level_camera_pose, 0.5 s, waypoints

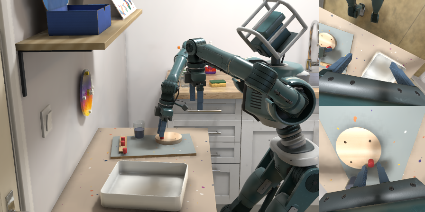R -9 705 1920, -20 98 -5, 20 -1 -98, 28. L 127 489 1655, 0 100 0, 15 0 -99, 110. Base. Camera 766, -1 29 96, 100 2 0
R498676730480598495520499402028 L532622664500600500515500401110 B500500500

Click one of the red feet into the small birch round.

R498674730480598495520499402000
